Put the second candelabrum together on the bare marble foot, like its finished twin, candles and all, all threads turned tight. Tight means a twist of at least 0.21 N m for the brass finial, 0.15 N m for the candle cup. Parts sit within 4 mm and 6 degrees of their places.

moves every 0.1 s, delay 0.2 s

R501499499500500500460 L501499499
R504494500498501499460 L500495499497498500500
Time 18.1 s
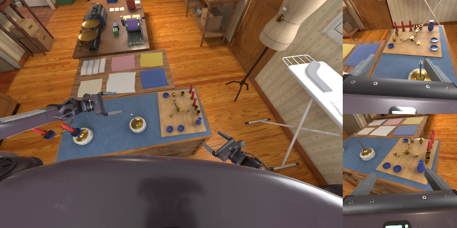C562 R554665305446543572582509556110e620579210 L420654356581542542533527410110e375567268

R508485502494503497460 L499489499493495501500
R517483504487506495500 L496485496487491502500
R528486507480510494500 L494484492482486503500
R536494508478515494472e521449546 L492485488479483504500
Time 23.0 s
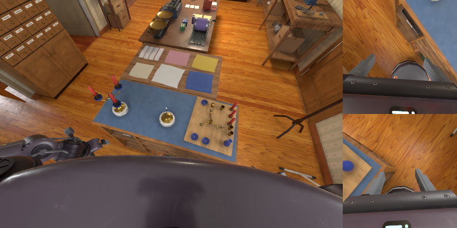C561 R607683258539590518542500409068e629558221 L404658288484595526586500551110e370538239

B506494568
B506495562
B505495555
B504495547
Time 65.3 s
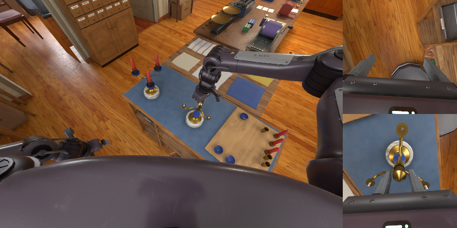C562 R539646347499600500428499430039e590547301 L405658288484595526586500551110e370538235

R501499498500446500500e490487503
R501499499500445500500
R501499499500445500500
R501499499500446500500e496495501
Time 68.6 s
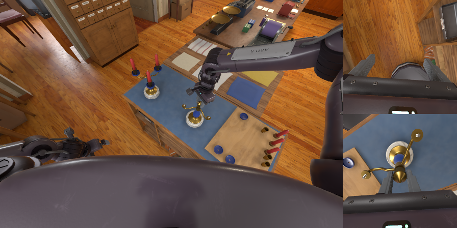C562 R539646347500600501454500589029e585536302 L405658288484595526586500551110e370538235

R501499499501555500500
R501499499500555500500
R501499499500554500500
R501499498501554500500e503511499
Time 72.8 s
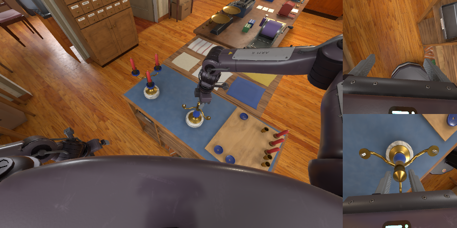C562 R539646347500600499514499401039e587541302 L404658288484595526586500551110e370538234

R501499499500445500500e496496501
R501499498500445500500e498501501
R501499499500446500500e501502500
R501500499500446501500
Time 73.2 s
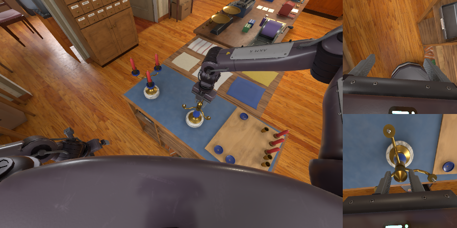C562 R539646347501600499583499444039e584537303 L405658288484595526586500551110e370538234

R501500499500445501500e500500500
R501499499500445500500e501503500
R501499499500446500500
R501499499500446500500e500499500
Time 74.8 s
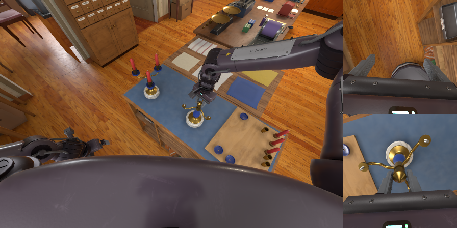C562 R539646347500600501434500575031e583534303 L405658288484595526586500551110e370538234

hold
hold
R501499500500500501490
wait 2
R501499500501524500500
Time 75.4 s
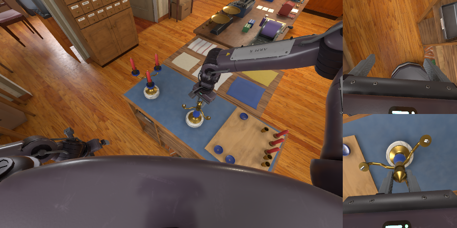C562 R539646347500600500434500575029e583534303 L404658288484595526586500551110e370538234

R501500500501547500500
R501500500501554500500
R501500499501555501500
R501500499501555501500
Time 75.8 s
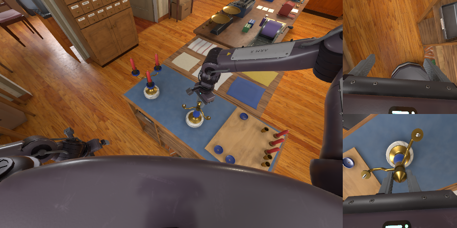C562 R539646347501600500463500593029e585537303 L404658288484595526586500551110e370538234

R501500499500554500500
R501499499500554500500
R501500499501555500500e503510500
R501500499501555500500
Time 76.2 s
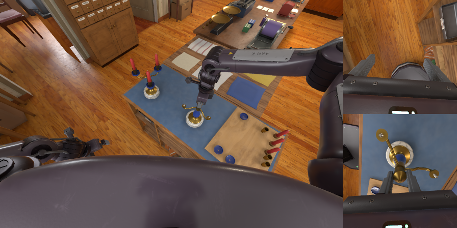C562 R539646347501600500534500594029e588543302 L405658288484595526586500551110e370538234

R501500499500555500500
R500500499500554500500e500509500
R500500498500554500500e500503501 Le500502500
R500500498500554500500e499501500
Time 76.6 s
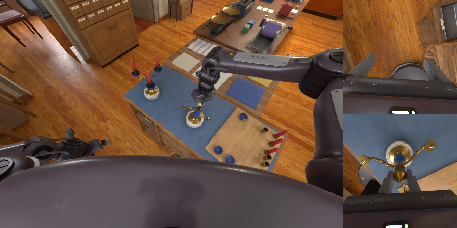C562 R539647347501600499596499528029e589550301 L405659288484595526586500551110e370539235

R500500498500555500500e498499502
R500500498500555500500e499500500
R500500498500554500500e499502501
R500500498500554500500e499501501
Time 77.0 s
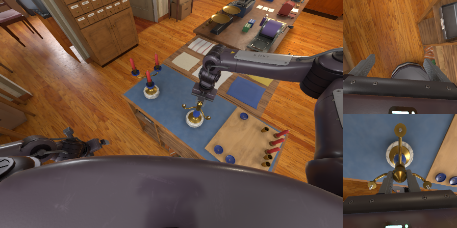C562 R539646347500600499585499448029e589549301 L404657288484595526586500551110e370538234

R500500499500555500500e498501502
R500500499500555500500e499504501
R499500499500555500500e498501501
R499500499500554500500
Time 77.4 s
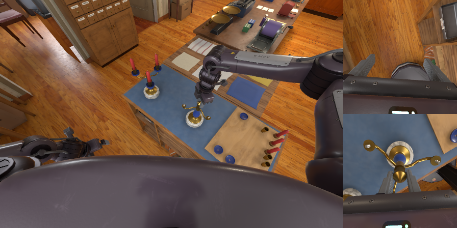C562 R539646347500600499529499404029e590549301 L404657288484595526586500551110e370538235

R499500499500554500500e498500501
R499500499500555501500
R499500499500555501500e500500500
R500500500500554501500
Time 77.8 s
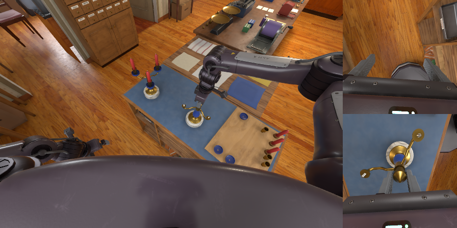C562 R539646347500600500440500420029e590550301 L404658288484595526586500551110e370538235

R500500500500550500510e500506499
R500500500500533500500
hold
R500499500501502501500
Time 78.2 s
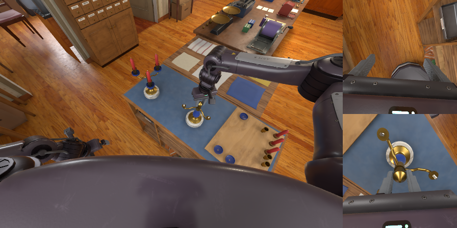C562 R539647347500600500402500479029e591552301 L404658288484595526586500551110e370538235

hold
R501500498500500500500
hold
hold
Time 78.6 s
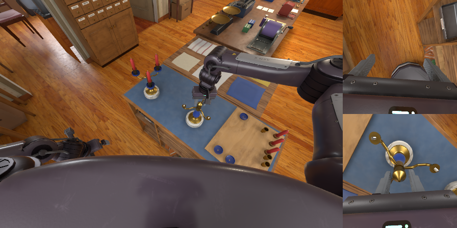C562 R539647347499600501400499499039e591552300 L404658288484595526586500551110e370538235

R501499499
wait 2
R501499499500477500500
R501499499500454500500
R500499498500446500500e494488502
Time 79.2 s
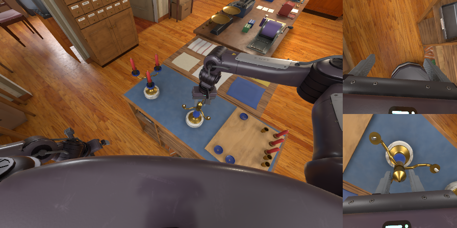C562 R539647347499600500400499494039e591553300 L404658288484595526586500551110e370538235

R500500498500445500500
R501499499500445500500
R502499499500446500500e493487503
R501499499500446501500
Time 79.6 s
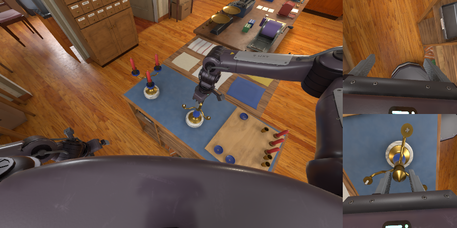C562 R539646347500600499436499423039e589548301 L404658288484595526586500551110e370538235

R501500499500446500500
R501500498500445500500e490486503
R501499498500445500500
R501499499501446500500
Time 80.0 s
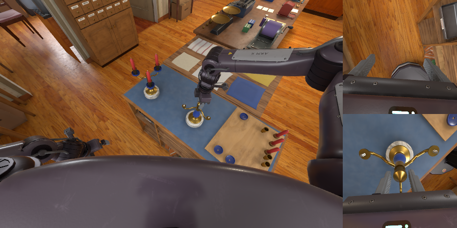C562 R539647347500600499514499401039e587542302 L404658288484595526586500551110e370538235

R501499499500446501500e495494501
R501499499500445500500e498501501
R502500499500445500500e498501501
R501500499500446500500e498501501
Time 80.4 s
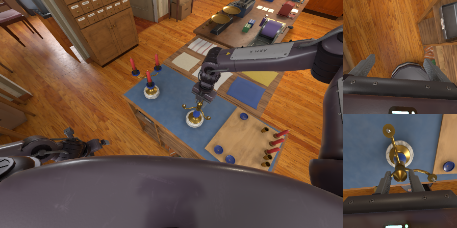C562 R539646347500600499582499443039e584537303 L405658288484595526586500551110e370538235

R501499499500446500500e500500500
R501499499500445500500e500500500
R501499499500445500500e501502500
R501500499500446501500e501502500
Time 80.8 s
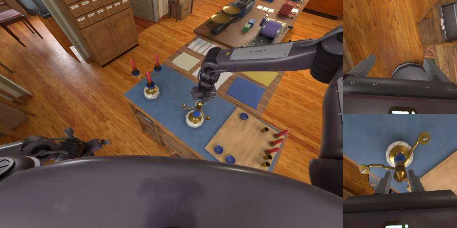C562 R539646347501600500597499523039e584537303 L405658288484595526586500551110e370538234

R501500499500446501500e500500500
R501499499500445500500e500500500
R501499499500445500500
R501500499500446500500e498500501
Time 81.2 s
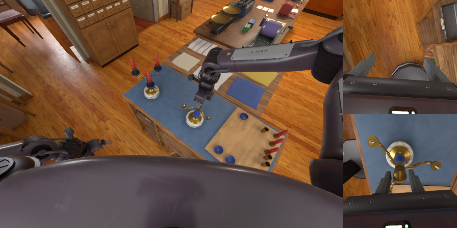C562 R539646347500600500549500587039e585537302 L405658288484595526586500551110e370538235

R500499499500446500500e502505500
R501500498500446500500
R501499499500449500484
R500499499500468500500
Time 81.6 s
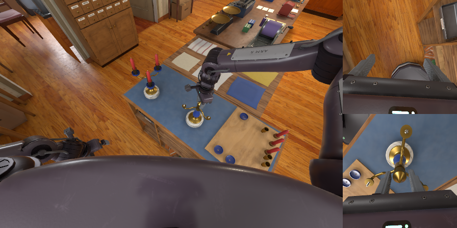C562 R539646347500600500468500595039e585537302 L405658288484595526586500551110e370538235

R500499499500488500500
hold
hold
R500500500501500501500
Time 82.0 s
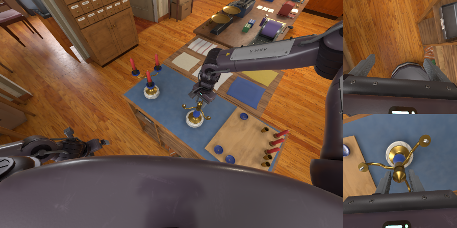C562 R539646347500600500434500575039e583534303 L405658288484595526586500551110e370538235

hold
hold
R500500499500500501490
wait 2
R500500499501523500500
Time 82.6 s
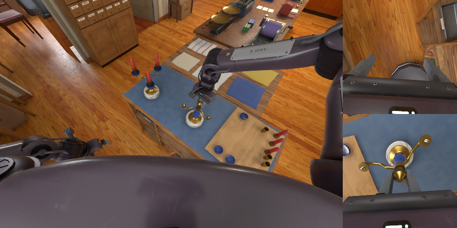C562 R539646347500600500434500575028e583534303 L404658288484595526586500551110e370538235

R500500499501546500500
R500500499500554501500
R500500499500555501500
R501500499500555501500
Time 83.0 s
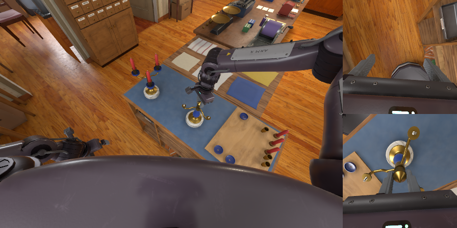C562 R539646347501600501462500593028e584537302 L404658288484595526586500551110e370538235

R501500499501556500500
R501500499500556500500
R500500499500555500500
R500500499500554500500
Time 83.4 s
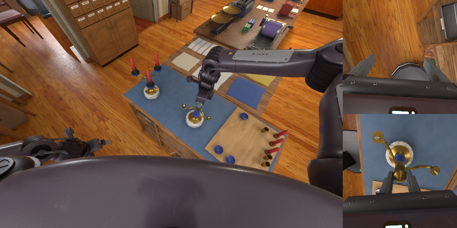C562 R539646347501600500553499585028e588543302 L404658288484595526586500551110e370538234

R500500499501554500500
R500500499501555500500e499503501
R500500499500555500500
R500500498500554500500e498499501
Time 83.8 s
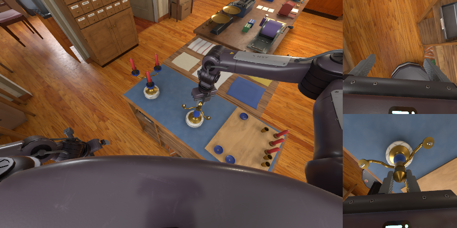C562 R539646347501600500598499518028e589550301 L404658288484595526586500551110e370538234

R500500498500554500500
R500500498500554500500e499501501
R500500499500555500500e498500501
R500500499500555500500e498499501
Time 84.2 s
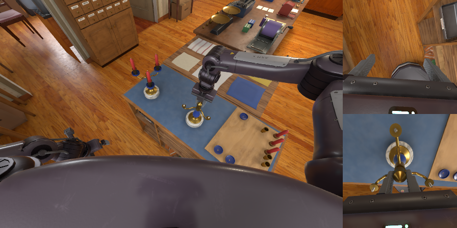C562 R539647347500600499580499439028e589550301 L404658288484595526586500551110e370538235

R500500499500555500500
R500500499500555500500e500503500
R500500499500554500500e499499500
R500500499500554500500e498499502
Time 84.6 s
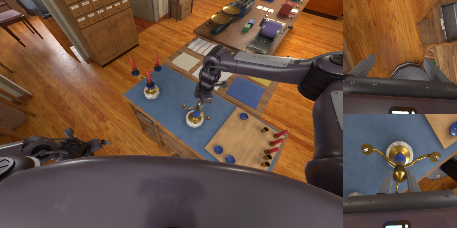C562 R539647347500600499519499402028e590550301 L404658288484595526586500551110e370538235

R500500499500555500500e499503501
R500500499500555500500e499504501
R500500499500555500500e499501500
R500500499500555501500e501502499
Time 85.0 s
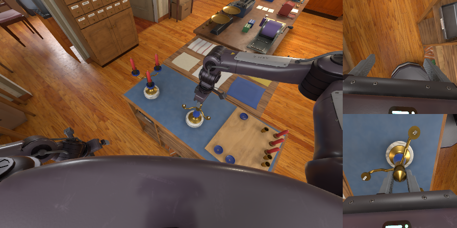C562 R539647347500600499432499426027e590550301 L404658288484595526586500551110e370538235

R500500499501551500511e499500501
R500500499500532500500
R500500499500512501500
hold
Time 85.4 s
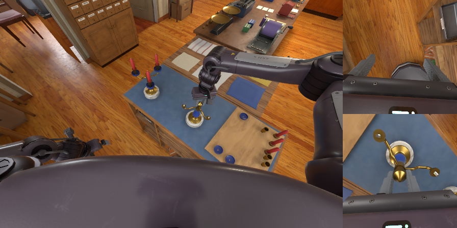C562 R539647347500600500400500494027e590550301 L404658288484595526586501551110e370538235

hold
hold
hold
hold
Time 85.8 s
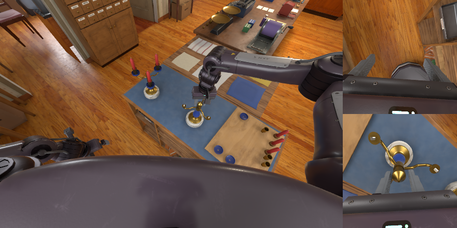C562 R539647347499600500400499499038e590551301 L404658288484595526586500551110e370538234

hold
hold
R501499499500477500500
R501499498500454500500e495488503
R501499498500446500500
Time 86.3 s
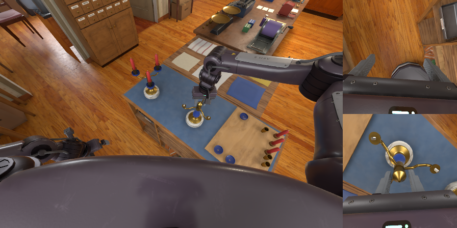C562 R539647347499600500400499499038e591551301 L404658288484595526586500551110e370538235

R501499499500445500500
R500499499500445500500e493486503
R501500499501446500500
R501499499500446500500
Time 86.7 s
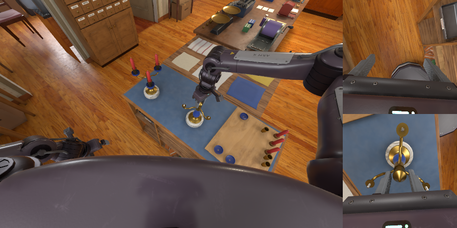C562 R539646347499600499428499430038e589545301 L404657288484595526586500551110e370538234

R501499498500446500500e490486503
R501499499500445500500
R501500499500445500500e493493502
R501500499500446501500e497500501
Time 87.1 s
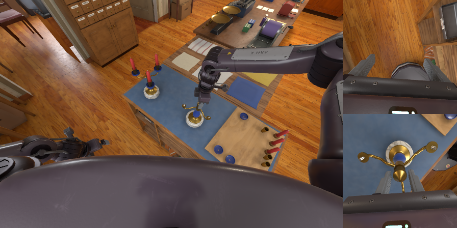C562 R539647347500600499503499400038e586539302 L405658288484595526586500551110e370538234

R502500498500446500500e500501500
R502499499501445500500e498502501
R501499499500445500500e498500501
R501499499500446500500e498500501
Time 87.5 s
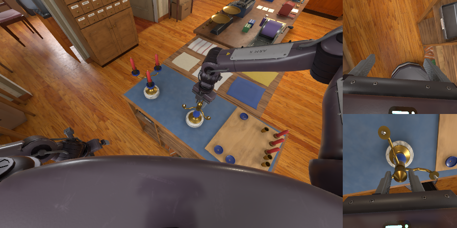C562 R539647347500600499569499427038e584537303 L405658288484595526586500551110e370538234

R500500499500446500500e501502500
R501500499500445500500e500500500
R501499499500445500500e500500500
R501499499500446500500e500501500
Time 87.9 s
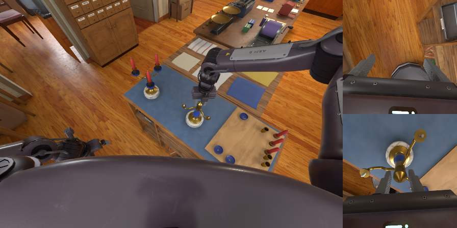C562 R539647347501600500600499502038e584538303 L405658288484595526586500551110e370538235

R501500498500446500500
R501499499500445500500e500499500
R500498500500445501500e502504500
R501500499500446500500e501502500
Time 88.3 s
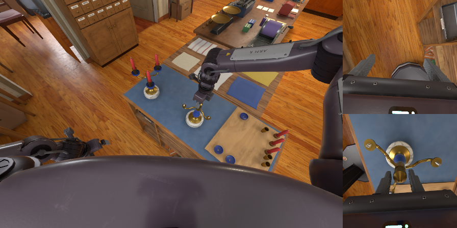C562 R539647347501600500558499582038e584536303 L404657288484595526586500551110e370538234

R501500499500446500500e498501501
R501499499500445500500
R500499499500449500482
R500499499500468500500
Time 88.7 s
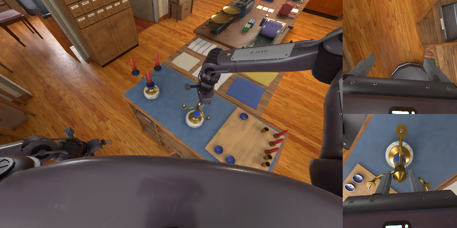C562 R539647347500600501478499598038e585537302 L405658288484595526586500551110e370538235

R501500498500488500500
hold
hold
hold
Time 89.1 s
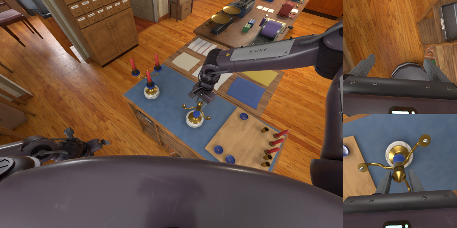C562 R539647347500600501434499575038e583534303 L405658288484595526586500551110e370538235

hold
hold
hold
R501499500500523500490
R501499500500547500500
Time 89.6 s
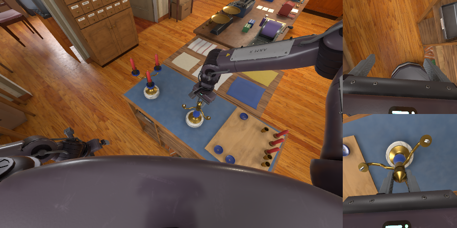C562 R539647347500600501434500575027e583534303 L405658288484595526586500551110e370538235

R501499500500554500500
R501499499501554500500
R501499499501555500500
R501499499501555500500
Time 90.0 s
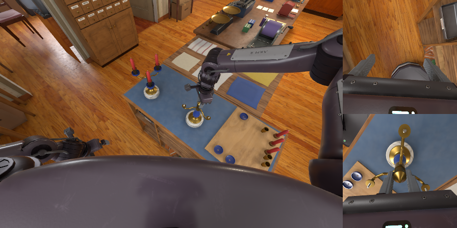C562 R539647347501600500493500600027e585538302 L405658288484595526586500551110e370538235

R501499499501555500500
R501499499501555500500
R501499499501555500500
R501499499500554500500
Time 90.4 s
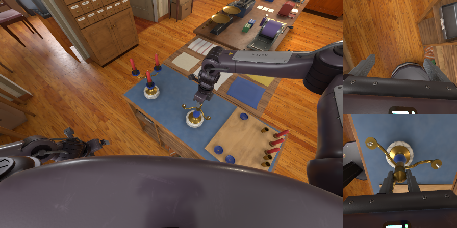C562 R539647347501600500562499579027e588545302 L404658288484595526586500551110e370538234

R500499498500554500500e499507501
R500499498500555500500e498501501
R500499498500555500500e498500501
R500499498500552500500e498499501
